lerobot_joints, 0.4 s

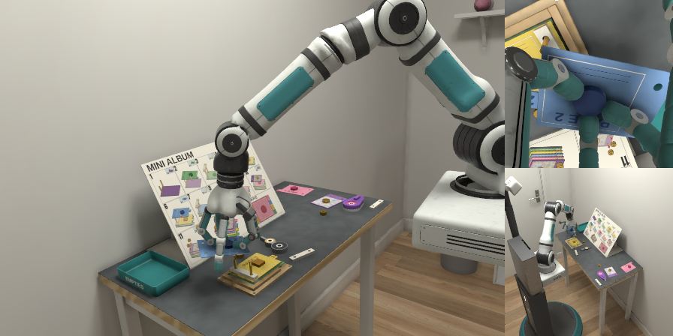R joints -39 33 94 0 45 30, 526 383 905, 9 8 -99, 98 15 10, 23, tips 0 -21 132, 90 -29 145, 12 16 132, -11 14 132, -89 -29 145. Torso joints 630. Base. Camera -28 1002 1339, 58 -76 -29, -81 -58 -7
{"j1.pos": -39.3, "j2.pos": 33.1, "j3.pos": 94.4, "j4.pos": 0.4, "j5.pos": 45.3, "j6.pos": 30.0, "grip.pos": 15, "thumb_x.pos": 0.0, "thumb_y.pos": -21.0, "thumb_z.pos": 132.3, "index_x.pos": 89.6, "index_y.pos": -29.1, "index_z.pos": 145.0, "middle_x.pos": 11.5, "middle_y.pos": 15.9, "middle_z.pos": 132.1, "ring_x.pos": -10.7, "ring_y.pos": 14.4, "ring_z.pos": 132.1, "little_x.pos": -89.2, "little_y.pos": -29.2, "little_z.pos": 145.0, "t1.pos": 630.0, "forward.pos": 0.0, "left.pos": 0.0, "turn_left.pos": 0.0}

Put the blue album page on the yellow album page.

{"j1.pos": -35.2, "j2.pos": 29.8, "j3.pos": 101.1, "j4.pos": 0.3, "j5.pos": 47.8, "j6.pos": -5.9, "grip.pos": 5, "thumb_x.pos": 0.0, "thumb_y.pos": -16.3, "thumb_z.pos": 129.6, "index_x.pos": 90.0, "index_y.pos": -28.9, "index_z.pos": 144.9, "middle_x.pos": 9.9, "middle_y.pos": 11.5, "middle_z.pos": 129.6, "ring_x.pos": -9.7, "ring_y.pos": 12.6, "ring_z.pos": 130.5, "little_x.pos": -88.9, "little_y.pos": -29.0, "little_z.pos": 145.2, "t1.pos": 630.0, "forward.pos": 0.0, "left.pos": 0.0, "turn_left.pos": 0.0}
